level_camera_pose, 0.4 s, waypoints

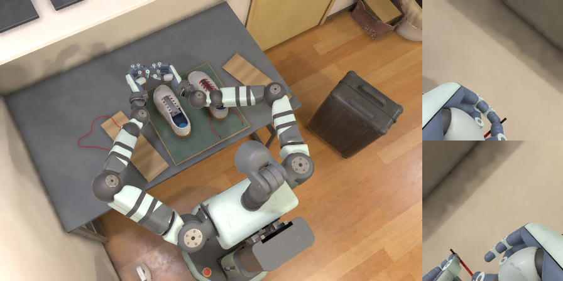R -147 1197 716, -99 -13 -1, -1 0 100, 9, tips 13 24 105, 13 54 105, 5 37 63, -8 34 56. L -174 1167 717, 50 1 87, 87 0 -50, 0, tips 14 -32 91, 16 -42 92, 5 -37 56, -8 -36 50. Base. Camera 2260, 6 94 35, 100 -6 0
R463799429401487499499500600009t500500500i500500500m500500500r500500500 L456792429550501587587500450000t500500500i500500500m500500500r500500500 B500500500

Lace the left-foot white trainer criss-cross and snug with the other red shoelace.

R463799429401487498498500600010t500499500m500500499r500499499 Lt501496498i501504497 B500499500
